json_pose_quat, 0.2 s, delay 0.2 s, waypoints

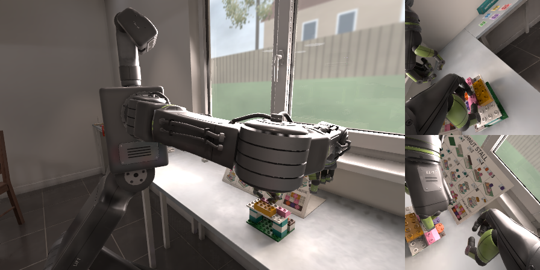R 500 -311 912, 0 0 -100, 72 70 0, 5, tips 18 32 106, 18 62 108, 6 43 74, -10 40 66, -21 39 60. L 405 -216 851, 0 0 -100, -30 95 0, 11, tips 17 -29 107, 18 -64 108, 7 -45 62, -10 -43 56, -22 -42 51. Base. Camera -19 -738 1234, 35 91 -22, 93 -37 -3
{"right": {"position": [0.500, -0.311, 0.912], "rotation": [0.001, -0.389, -0.921, 0.000], "gripper": 0.005, "thumb": [0.018, 0.032, 0.106], "index": [0.018, 0.062, 0.108], "middle": [0.006, 0.043, 0.074], "ring": [-0.010, 0.040, 0.066], "little": [-0.021, 0.039, 0.060]}, "left": {"position": [0.405, -0.216, 0.851], "rotation": [0.002, -0.150, 0.989, -0.001], "gripper": 0.011, "thumb": [0.017, -0.029, 0.107], "index": [0.018, -0.064, 0.108], "middle": [0.007, -0.045, 0.062], "ring": [-0.010, -0.043, 0.056], "little": [-0.022, -0.042, 0.051]}, "base": [0.000, 0.000, 0.000]}

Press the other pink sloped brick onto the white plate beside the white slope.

{"right": {"position": [0.501, -0.312, 0.911], "rotation": [0.002, -0.384, -0.923, 0.003], "gripper": 0.007, "thumb": [0.018, 0.032, 0.107], "index": [0.017, 0.062, 0.108], "middle": [0.006, 0.044, 0.074]}, "left": {"position": [0.408, -0.217, 0.849], "gripper": 0.000, "thumb": [0.018, -0.034, 0.104], "index": [0.018, -0.058, 0.105], "middle": [0.007, -0.045, 0.063], "ring": [-0.010, -0.044, 0.055], "little": [-0.021, -0.042, 0.051]}}
